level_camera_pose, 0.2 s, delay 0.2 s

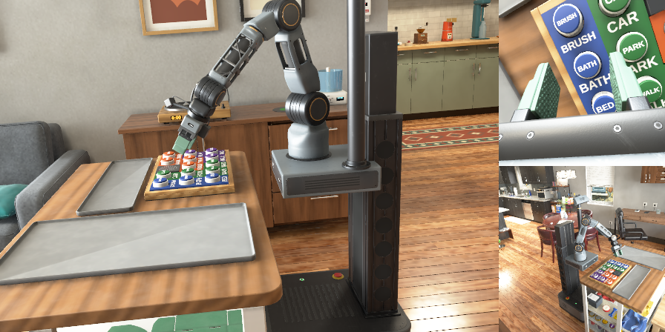R -224 343 1387, -52 85 9, 18 1 98, 55. Base. Camera 1291, -2 29 96, 100 7 0
R444586597448585509518501598055 B500500500

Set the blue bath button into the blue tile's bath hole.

done
